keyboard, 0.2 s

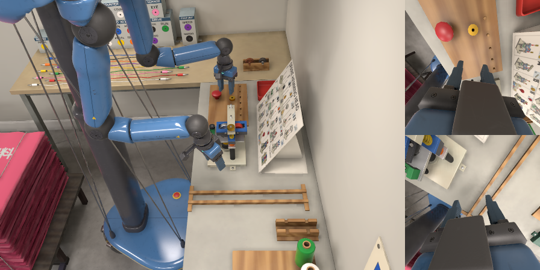R -48 1022 914, 20 97 17, 64 0 -77, 60. L 13 1049 1377, 0 100 0, 85 0 -53, 43. Base. Camera 1175, -6 69 72, 100 9 0

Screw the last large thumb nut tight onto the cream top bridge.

L> d10 f16 w24 q16
